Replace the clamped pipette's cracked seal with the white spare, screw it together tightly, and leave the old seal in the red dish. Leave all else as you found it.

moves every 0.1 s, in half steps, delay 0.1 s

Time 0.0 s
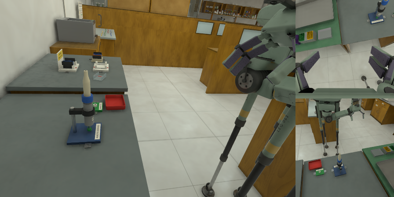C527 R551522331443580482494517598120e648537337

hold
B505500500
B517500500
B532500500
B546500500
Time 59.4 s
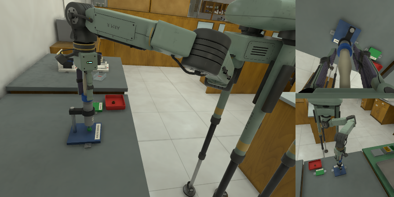C527 R451568385500600500432500573044e535518353

R500500500500394500500e500500500
R500500500500394500500
R500502500500394500500e500498500
R500498500500392500500e496506498
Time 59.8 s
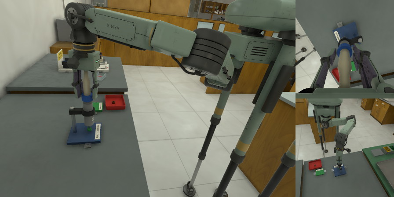C527 R451568385500600500400500504044e535517353

R500500500500402500460
R500500500500442500460
R500500500500492500460
R500500500500546500460
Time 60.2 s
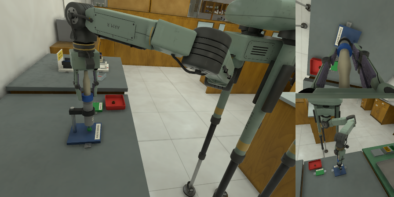C527 R451568385500600500413500451038e535517353

R500502500500590500500
R500502500500610500500
R500500500500614500500
R500500500500612500500e490530495
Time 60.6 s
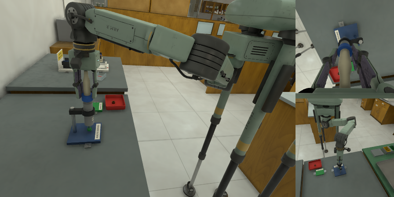C527 R451568385500600500401500513037e534520352

R500500500500612500500
R500500500500612500500
R500500500500614500500
R500500500500614500500
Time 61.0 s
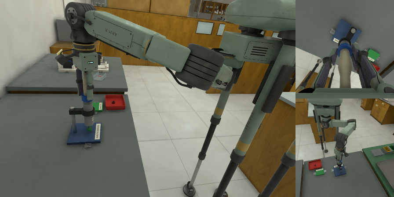C527 R451568385500600500435500576037e533526351

R500500500500614500500e497506499
R500500500500614500500e501492502
R500500500500612500500
R500500500500612500500
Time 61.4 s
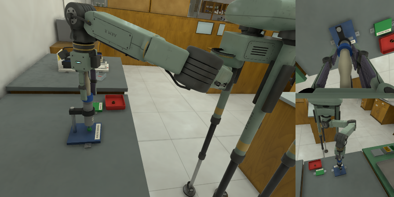C527 R451568385500600500524500597037e532527351

R500500500500612500500e500502500
R500500500500614500500e501492502
R500500500500614500500
R500500500501612502500
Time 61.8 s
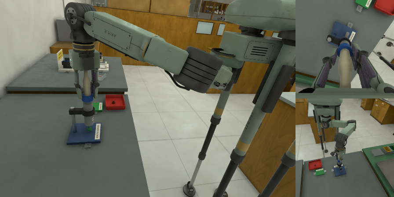C527 R451568385500600500588500547037e532528351

R500500500501612502500e504492500
R500500500500612500500
R500500500500614500500
R500500500501614502500e501506497
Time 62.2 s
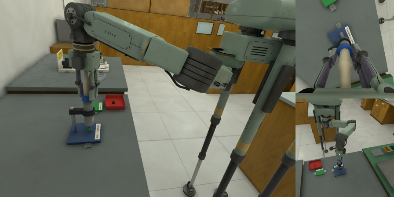C527 R451568385501600500594500467037e532528351

R500500500501614502500e504488500
R500500500501612502500
R500500500501614502500
R500500500501614502500
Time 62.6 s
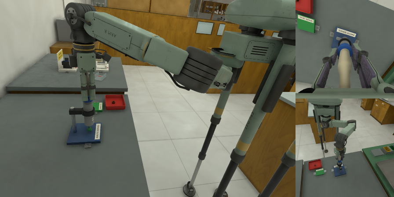C527 R451569385500600500538500407037e532528351

R500500500500604500510
R500500500500568500507
hold
hold
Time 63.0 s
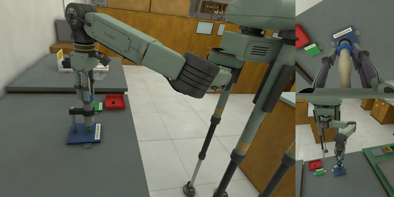C527 R451569385500600500478500402043e531531350

hold
hold
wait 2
R500500500500458500500
R500500500500414500500
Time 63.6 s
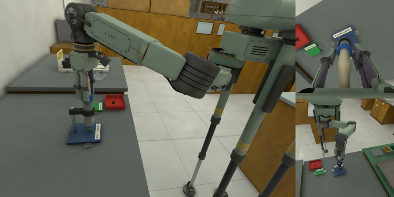C527 R451569385500600500479500402044e531531350

R500500500500396500500
R499500498500396500500
R499500498500394500500
R500500500501394502500e511474503
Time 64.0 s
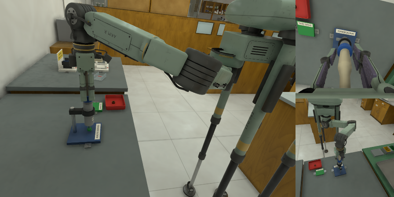C527 R451569385500600500546500411044e532528351

R500500500501394502500
R500498500500394500500
R500500500502396499500
R500500500500396500500
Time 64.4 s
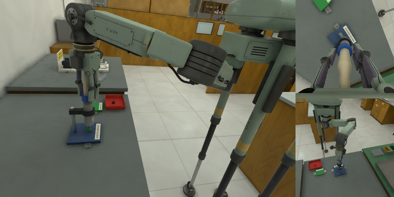C527 R451569385500600500595500470044e533523351

R500500500500394500500
R501500502500396500500
R500500500500396500500
R500500500500396500500e499504498
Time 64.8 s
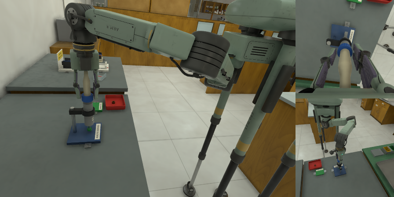C527 R451569385500600500589500545044e535518353

R500498500500396500500
R500500500500396500500e499504498
R500500500500396500500e499504498
R500502500500394500500
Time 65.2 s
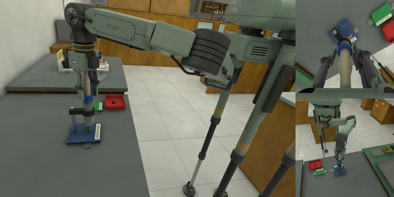C527 R451568385500600500532500595044e535518353

R500500500500394500500e503496501
R500498500500396500500e499506498
R500500500500396500500
R500500500500396500500e499504498
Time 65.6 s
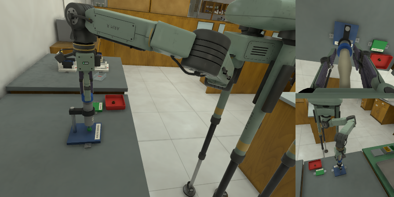C527 R451569385500600500455500589044e535518353

R500500500500394500500
R500502500500396500500e501494502
R500500500500394500500e499504498
R500500500500396500500
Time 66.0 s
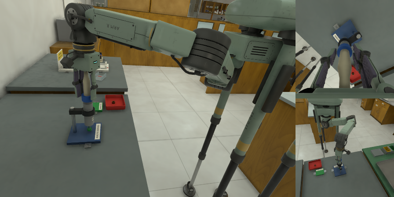C527 R451569385500600500405500532044e535517353

R500500500500398500500e502490503
R500498500500404500460
R500500500500442500460
R500500500500492500460
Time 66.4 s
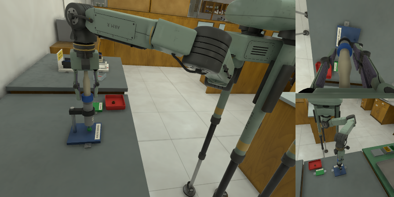C527 R451569385500600500409500458043e535516353

R500500500500548500462
R500500500500590500500
R500500500500610500500
R498500501500610500500
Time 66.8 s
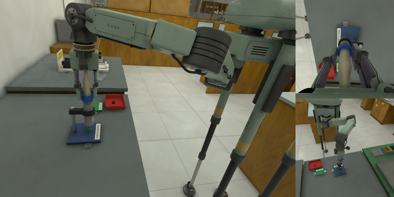C527 R451569385500600500401500484037e535517353

R498500501500612500500
R500500500502612499500
R500500500502612499500
R500500500500614500500
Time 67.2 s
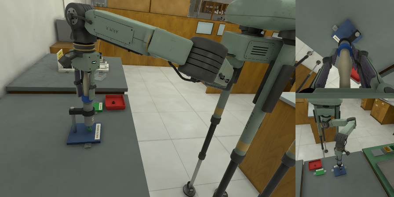C527 R451569385500600500415500553037e534522351

R500500500500614500500
R500500500500612500500
R500500500500612500500
R500500500500612500500e500502500
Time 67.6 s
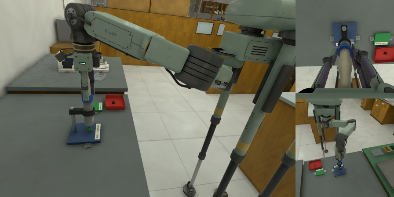C527 R451569385500600500484500599037e532527351

R500500500500614500500
R500500500500610500500
R500500500500612500500e497506499
R500500500500612500500e505486501
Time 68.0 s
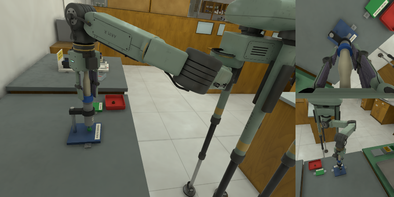C527 R451569385500600500562500578037e532529350

R500500500500612500500
R500500500500614500500
R500500500500612500500e499508498
R500500500500612500500e503490501
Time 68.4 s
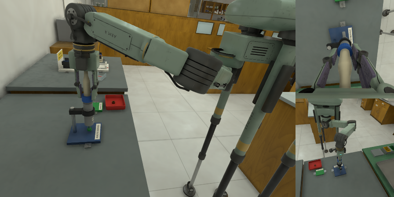C527 R451569385500600500600500496037e532528350

R500500500500612500500
R500500500500614500500
R500500500500614500500e498500501
R500500500500612500500e504486502
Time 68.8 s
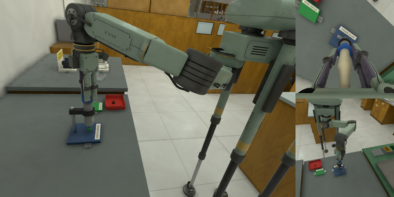C527 R451569385500600500564500423037e532529350

R499500498500614500500
R499500498500606500510
R499500498500568500507
R500500500500524500500
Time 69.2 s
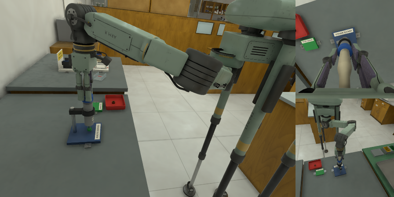C527 R451569385500600500488500401037e532529350

hold
R500500500
hold
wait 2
R500500500500454500500
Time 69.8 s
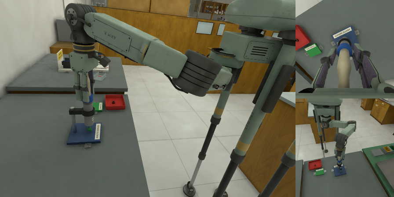C527 R451569385500600500477500403044e532529350

R500500500500410500500
R500500500500394500500
R500500500500392500500
R500500500500388500500
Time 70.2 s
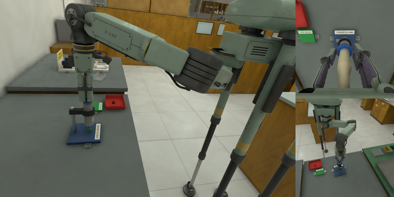C527 R451569385500600500519500402044e532527351

R500500500500390500500
R500500500500390500500e509472506
R500500500500388500500
R500498500500388500500
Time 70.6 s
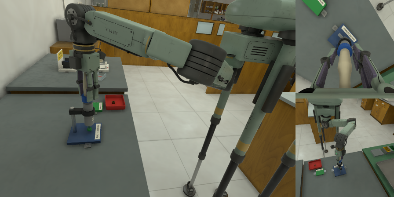C527 R451569385500600500585500447044e534522352

R500498500500392500500
R500500500500390500500e503492501
R500500500500390500500e501502497
R500500500500388500500
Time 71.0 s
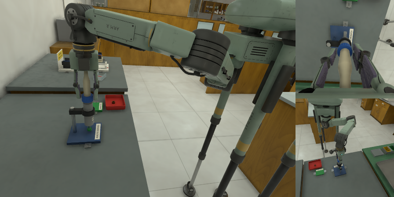C527 R451569385500600500597500526044e535518353

R500500500500392500500e502504499
R500500500500392500500
R500502500500390500500e500500500
R500498500500388500500e498508497
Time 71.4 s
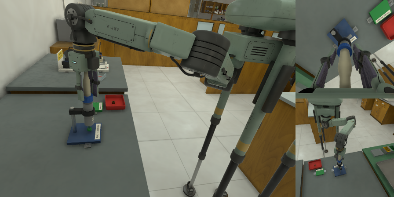C527 R451569385500600500547500588044e535518353

R500500500500390500500
R500502500500392500500e500498500
R500500500500398500460e499504498
R500500500500440500460
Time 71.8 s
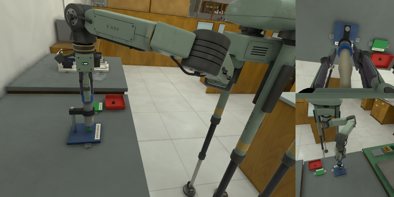C527 R451569385500600500457500590044e535518353

R500500500500492500460
R500500500500548500462
R500500500500590500500
R500500500500610500500
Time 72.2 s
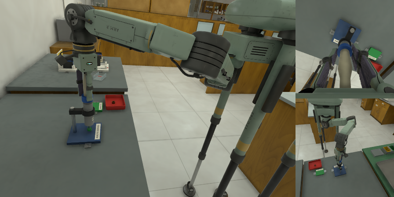C527 R451569385500600500440500580038e534520352

R500500500500612500500
R500500500500614500500
R500500500500612500500
R500500500500612500500
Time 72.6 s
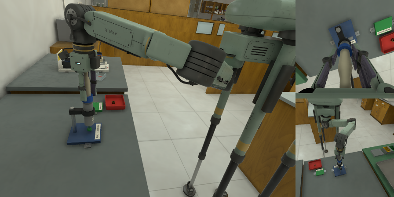C527 R451569385500600500526500597037e533524351

R500500500501612502500
R500500500501614502500
R500500500500614500500e503496501
R500500500498614501500
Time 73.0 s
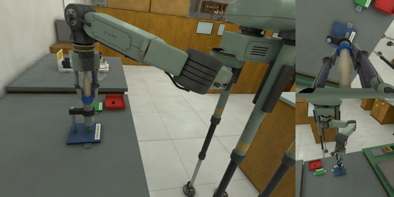C527 R451569385500600501589499546037e532529350

R499500498499612503500
R499500498501612502500e501506497
R499500498500614500500e503490501
R499500498500614500500
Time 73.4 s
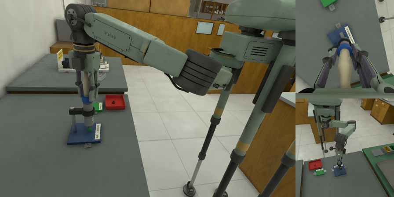C527 R451569385500600500594500465037e532529350

R500500500501614502500
R500500500501592502500
R500502500500564500500
R502502499500536500500
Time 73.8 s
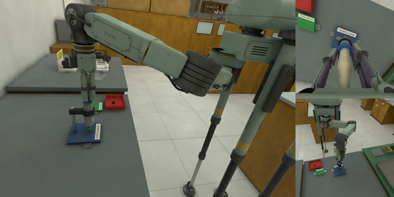C527 R451569385500600501544501410038e532530350

R499502498500514500500
hold
hold
R499502498500502500510
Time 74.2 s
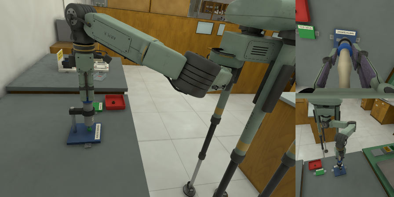C527 R451569385500600500530500405037e531530350

R499502498500502500509
hold
hold
R501484502500500500540
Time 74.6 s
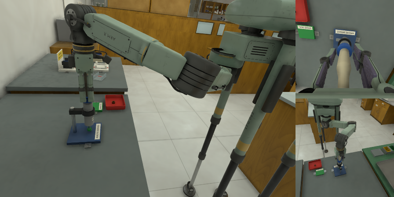C527 R451569385500600501530500404046e531531350

R500458500500500500540
R500430500498500501540
R500410500500500500540
R507404503499500505540
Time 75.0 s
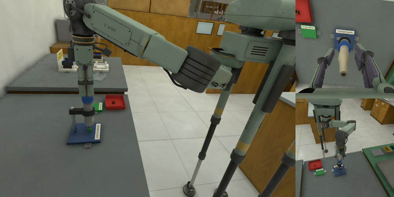C527 R451561385500600500530500404058e531526352

R522406505497500514540
R547426511493500523540
R572448519492500529536
R589472523491500531500
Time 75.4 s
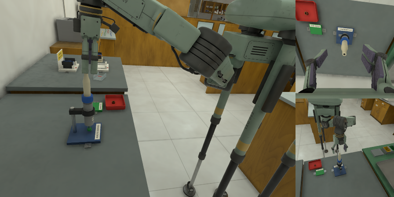C527 R454543386493600498530501404089e537517352

R596484526493500530500
R583490522495500526500
R559496516496500516500
R533500508498500508500e534500491
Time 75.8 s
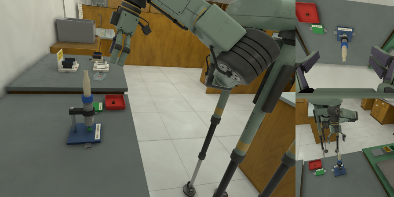C527 R475536392468594491529501404120e557516343

R514502503
hold
hold
hold
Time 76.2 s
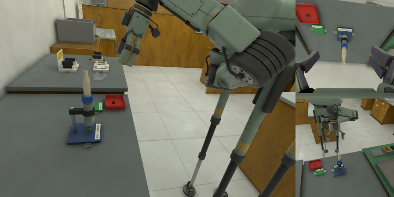C527 R479536393464593490529501404120e561516342

hold
hold
hold
hold
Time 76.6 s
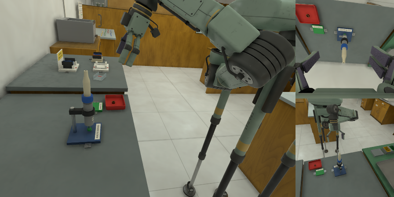C527 R479537393464593490529501404120e561516342

hold
hold
hold
hold
